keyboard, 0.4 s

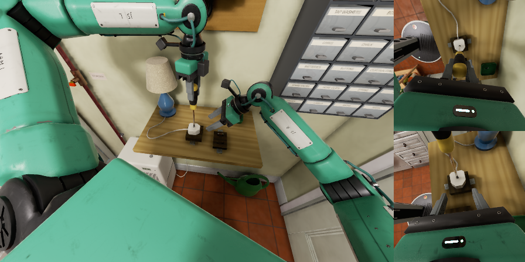R 57 378 388, -68 72 12, 18 0 98, 63. L -11 252 396, 0 100 0, 49 0 87, 28. Camera 1332, 0 75 67, 100 0 0

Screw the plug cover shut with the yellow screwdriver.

L> a2 s1 e48 x28
